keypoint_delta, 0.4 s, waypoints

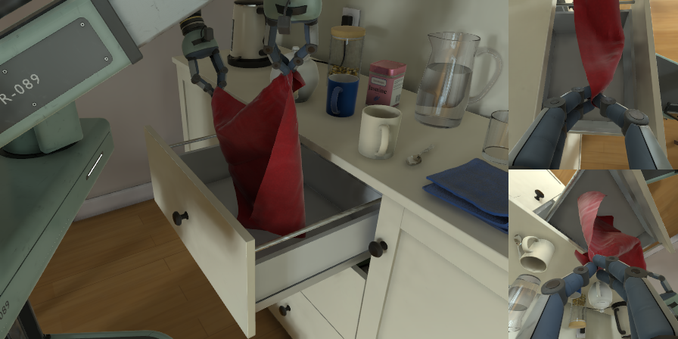R 64 190 715, 4 93 36, -98 -3 18, 0, tips 0 -4 146, 12 7 148, -12 11 146. L -98 321 961, 33 85 -41, -86 9 -50, 0, tips 0 7 147, 12 -4 148, -12 -4 148. Camera 1225, 0 50 87, 100 0 0

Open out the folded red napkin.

R521625474465497511468488517t500506497i500493497m500498500 L522367444474532604481525609t500491496i500507497m500507497
